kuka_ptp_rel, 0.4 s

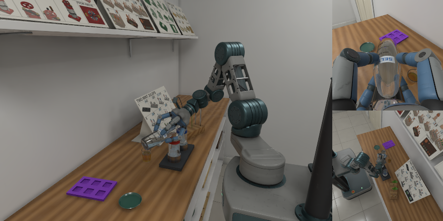R joints 70 -20 24 137 -65 21 55, 463 -121 171, 51 71 -49, 38 -69 -62, 52, tips 0 -36 157, 36 0 157, 0 35 157, -34 0 157. Torso joints 581. Base. Camera 148 696 564, 32 -90 -31, -94 -33 -2

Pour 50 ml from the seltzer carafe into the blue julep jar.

PTP_REL {A1 1.65, A2 1.53, A3 7.82, A4 -1.70, A5 -6.57, A6 -0.25, A7 -4.37}
GRIP(37.1)
SET_index({index_x 0.0, index_y 0.0, index_z 1.0})
SET_ring({ring_x -1.0, ring_y 0.0, ring_z 0.0})
